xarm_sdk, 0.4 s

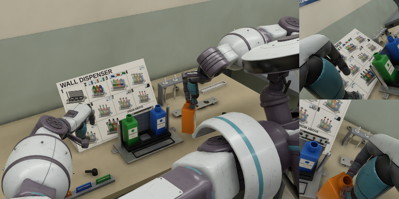R 549 16 997, 1 0 -100, 98 -19 0, 8, tips 21 37 153, 24 74 155, 9 56 79. L 535 438 1013, 40 -31 -87, -68 53 -50, 25, tips 22 -27 153, 22 -89 155, 9 -54 93. Base. Camera -361 625 1671, 77 -36 -52, -44 -90 -2
right.set_servo_cartesian([549.1, 15.6, 997.0, 179.8, -0.3, 78.9])
right.set_gripper_position(56)
right.move_thumb(21.0, 36.8, 153.0)
right.move_index(23.8, 74.2, 154.7)
right.move_middle(8.7, 55.8, 78.5)
left.set_servo_cartesian([535.2, 438.2, 1012.9, -149.9, 0.2, -128.0])
left.set_gripper_position(175)
left.move_thumb(21.7, -26.9, 153.0)
left.move_index(22.1, -89.5, 154.6)
left.move_middle(8.8, -54.2, 92.8)
base.move(0.0, 0.0, 0.0)

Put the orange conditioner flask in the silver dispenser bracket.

right.set_servo_cartesian([555.7, 124.3, 997.4, 180.0, 0.2, 59.6])
right.set_gripper_position(0)
right.move_thumb(22.4, 50.3, 149.8)
right.move_index(25.8, 62.2, 151.1)
right.move_middle(8.7, 55.7, 79.1)
left.set_servo_cartesian([534.7, 438.2, 1013.4, -149.7, 0.2, -128.0])
left.set_gripper_position(179)
left.move_thumb(21.8, -26.8, 153.1)
left.move_index(22.1, -89.3, 154.6)
left.move_middle(8.8, -54.7, 92.5)
base.move(0.0, 0.2, 0.0)
